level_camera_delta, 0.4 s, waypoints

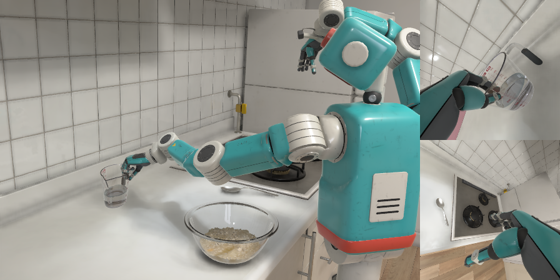R 261 99 1118, 0 100 0, -24 0 97, 63, tips 10 -8 81, 14 69 82, 3 70 83, -8 70 80, -19 69 68. L -219 418 1125, -37 93 6, 92 38 -13, 0, tips 10 -27 83, 16 -36 83, 5 -36 83, -6 -26 43, -14 -26 38. Camera 504, 1 26 97, 100 -3 0

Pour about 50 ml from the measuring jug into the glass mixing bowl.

R500500500500500500500 L500499496500501500500t503477487i498512493m498513493r500500497l500500497
